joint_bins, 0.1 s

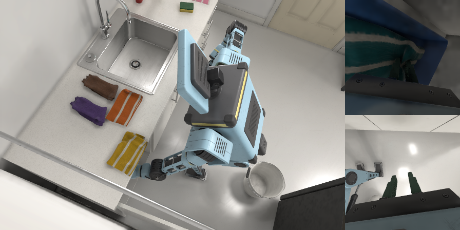R joints 43 90 -81 129 25 -41 61, 171 -414 555, 2 1 -100, 17 -99 0, 30. L joints 67 19 -1 47 24 -45 70, 693 444 552, 61 4 -79, 79 -7 61, 15. Torso joints 302. Base. Camera 200 672 2173, 7 -43 -90, -95 -31 7

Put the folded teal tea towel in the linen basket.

128 128 128 128 128 128 128 70 129 128 128 128 128 128 128 83 128 128 128 128
